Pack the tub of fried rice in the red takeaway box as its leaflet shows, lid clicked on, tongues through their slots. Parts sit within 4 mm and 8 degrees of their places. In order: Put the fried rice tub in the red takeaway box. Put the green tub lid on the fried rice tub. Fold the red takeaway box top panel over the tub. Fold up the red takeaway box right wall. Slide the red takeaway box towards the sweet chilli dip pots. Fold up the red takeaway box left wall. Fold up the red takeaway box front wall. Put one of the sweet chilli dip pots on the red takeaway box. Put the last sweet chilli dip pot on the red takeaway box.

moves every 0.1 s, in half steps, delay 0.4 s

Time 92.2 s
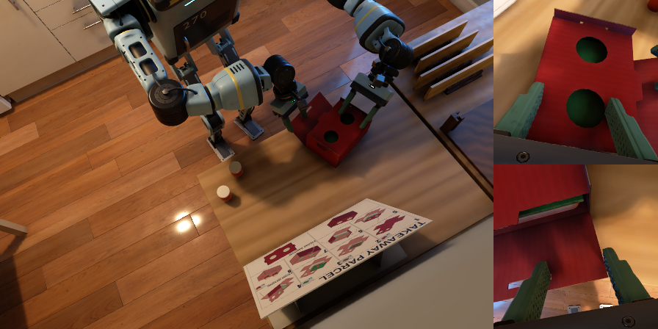C565 R511746394521595479432499427057e426686381 L550737387449566446428501569067e552706489

R497500503497500497500
R487498524491500488500
R472498548483500479500
R465508561476500477500e464494478
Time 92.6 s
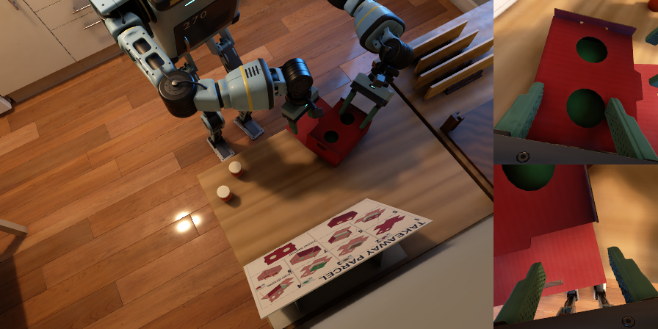C565 R514742391509599491432500427067e432684385 L550737387449566445428501569067e552706489

R467524571473500473500e481504490
R486544563473500473500e503522503
R512560542475500473500e520538516
R530552524475500473500
